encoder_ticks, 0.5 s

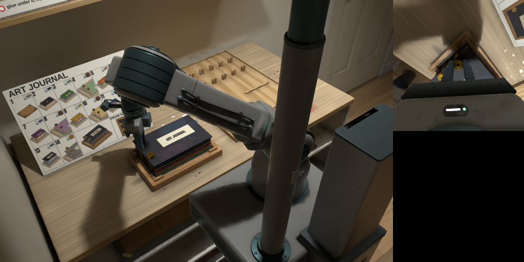R joints -77 49 -63 116 57 53 109, 448 220 102, -1 0 -100, 80 -60 0, 22. Torso joints 554. Base. Camera -355 493 863, 64 -39 -66, -56 -83 -5
1176,2609,1331,3373,2698,2656,3286,22,554,0,0,2048

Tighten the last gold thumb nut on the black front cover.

1197,2579,1371,3377,2666,2621,3063,33,554,0,0,2048
